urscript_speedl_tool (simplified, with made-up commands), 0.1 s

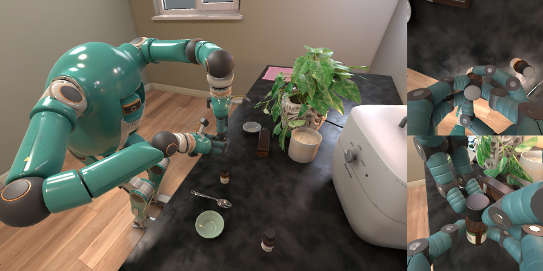R 23 457 540, 66 49 57, 65 -1 -76, 20, tips 0 -17 144, 12 19 146, -12 20 146. L 27 415 536, 0 100 5, -12 5 -99, 13, tips 0 15 145, 12 -15 146, -12 -16 146. Camera 552, -5 62 78, 100 8 0

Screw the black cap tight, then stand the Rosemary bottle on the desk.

right: speedl(in_tool([0.000, 0.000, 0.000, 0.00, 0.00, 0.00]), a=5)
right: rq_move(245)
right: set_thumb([0.000, 0.000, 0.000])
right: set_index([0.000, 0.000, 0.000])
right: set_middle([0.000, 0.000, 0.000])
left: speedl(in_tool([-0.004, 0.002, 0.002, 0.04, 0.04, 1.70]), a=5)
left: rq_move(255)
left: set_thumb([0.000, -0.012, -0.006])
left: set_index([0.000, 0.000, 0.000])
left: set_middle([0.000, 0.000, 0.000])
